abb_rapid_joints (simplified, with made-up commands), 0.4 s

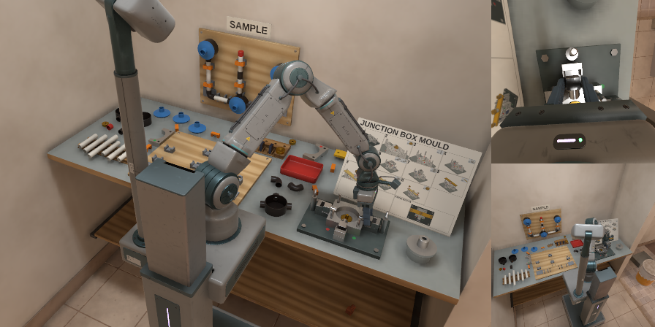R joints 18 45 -40 108 27 32 19, 369 -416 904, -10 -23 -97, -99 -1 11, 33. Torso joints 558. Base. Camera -770 -467 1868, 74 33 -58, 43 -90 4
MoveAbsJ [17.9,44.9,-39.8,107.6,26.6,31.6,19.2], v10, fine, tool0;
g_MoveTo 33.5;
Set_torso [558.0];
Set_base [0.0,0.0,0.0];

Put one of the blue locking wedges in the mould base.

MoveAbsJ [13.7,39.0,-43.6,108.0,22.6,36.9,20.3], v150, fine, tool0;
Set_base [0.1,0.0,0.0];
